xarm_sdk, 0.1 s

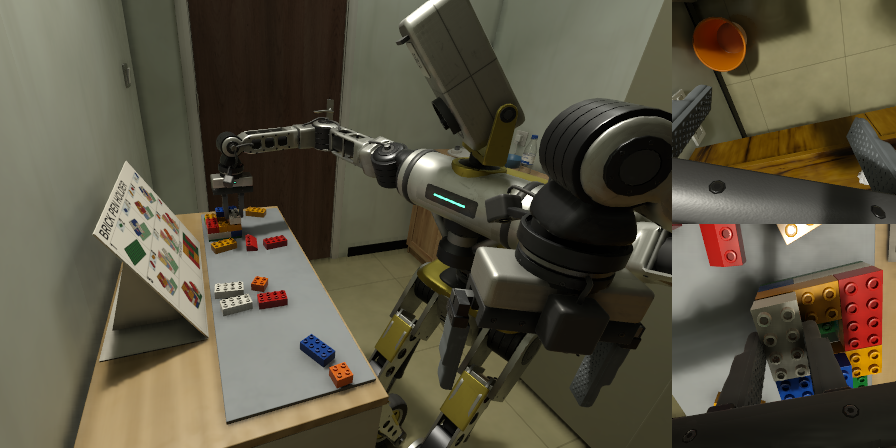R 329 -571 875, 0 -1 -100, 97 -22 0, 30. L 399 300 1075, 0 0 -100, -75 66 0, 110. Base. Camera 677 381 1331, -55 -71 -43, -81 59 6
right.set_servo_cartesian([329.4, -571.0, 875.1, 179.7, 0.3, 77.1])
right.set_gripper_position(234)
left.set_servo_cartesian([399.2, 300.1, 1075.4, 179.9, -0.2, -131.7])
left.set_gripper_position(850)
base.move(0.0, 0.0, 0.0)

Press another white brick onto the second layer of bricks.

right.set_servo_cartesian([329.4, -571.0, 862.1, 179.9, 0.3, 77.1])
right.set_gripper_position(11)
left.set_servo_cartesian([399.5, 299.5, 1075.3, 179.8, -0.2, -131.7])
